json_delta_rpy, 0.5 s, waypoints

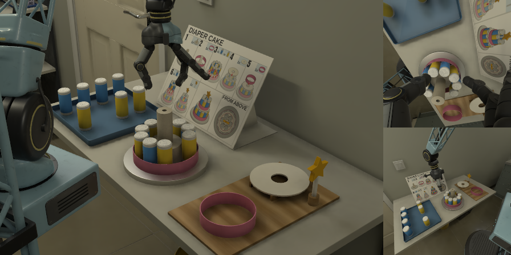R 657 83 211, -9 -9 -99, 77 -63 -1, 69, tips 0 -47 176, 30 123 159, 0 45 178, -30 122 159. Base. Camera -499 -827 839, 72 51 -47, 57 -82 0

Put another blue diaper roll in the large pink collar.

{"arm": {"position": {"x": 81.3, "y": 167.7, "z": -36.2}, "rotation": {"roll": -2.7, "pitch": 7.8, "yaw": -19.7}, "grip": 0.46, "thumb": {"thumb_x": 0.0, "thumb_y": -0.5, "thumb_z": 0.0}, "index": {"index_x": 0.0, "index_y": 1.9, "index_z": -1.9}, "middle": {"middle_x": 0.0, "middle_y": 0.4, "middle_z": 0.0}, "ring": {"ring_x": 0.0, "ring_y": 2.6, "ring_z": -2.4}}}
